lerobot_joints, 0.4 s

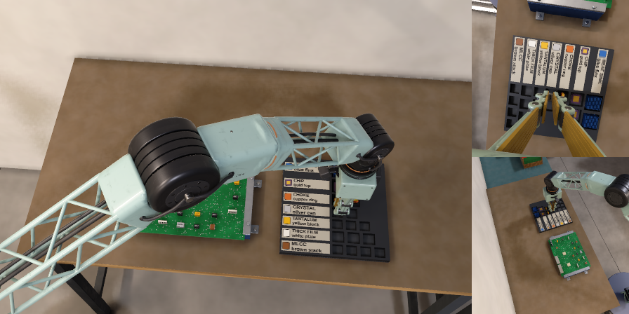R joints 60 59 64 0 57 30, 525 -867 920, 0 0 -100, 100 -1 0, 11. Torso joints 153. Base. Camera -82 -637 2223, 49 4 -87, 7 -100 -1
{"j1.pos": 60.2, "j2.pos": 59.0, "j3.pos": 64.1, "j4.pos": -0.1, "j5.pos": 56.9, "j6.pos": 30.4, "grip.pos": 6, "t1.pos": 153.0, "forward.pos": 0.0, "left.pos": 0.0, "turn_left.pos": 0.0}

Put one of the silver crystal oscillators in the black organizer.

{"j1.pos": 60.2, "j2.pos": 59.7, "j3.pos": 65.0, "j4.pos": -0.1, "j5.pos": 55.3, "j6.pos": 30.4, "grip.pos": 0, "t1.pos": 153.0, "forward.pos": -0.1, "left.pos": 0.0, "turn_left.pos": 0.0}
